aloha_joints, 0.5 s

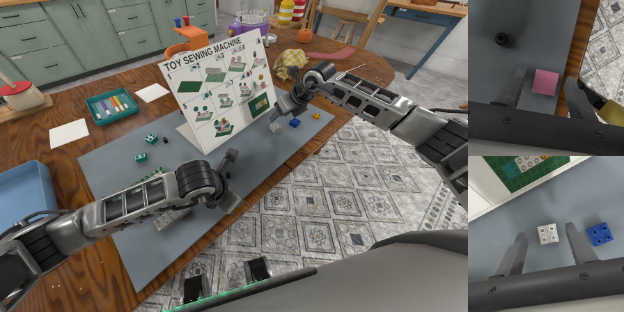R joints 51 52 -53 89 -119 67 12, 562 -300 80, 43 13 -89, 29 -96 0, 54. L joints 42 17 -77 115 -144 82 25, 322 -63 24, 20 -35 -91, -87 -49 0, 54. Torso joints 378. Base. Head -14 52. Camera 113 -18 484, 60 -15 -79, -24 -97 0
[0.734, 0.302, -1.343, 2.003, -2.515, 1.432, 0.445, 0.49, 0.888, 0.907, -0.927, 1.546, -2.070, 1.172, 0.215, 0.49, 0.378, 0.000, 0.000, 0.000, -0.241, 0.908]

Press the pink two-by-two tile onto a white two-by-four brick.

[0.734, 0.304, -1.344, 2.006, -2.515, 1.432, 0.443, 0.00, 0.888, 0.907, -0.927, 1.546, -2.070, 1.172, 0.215, 0.49, 0.378, 0.000, 0.000, 0.000, -0.241, 0.908]
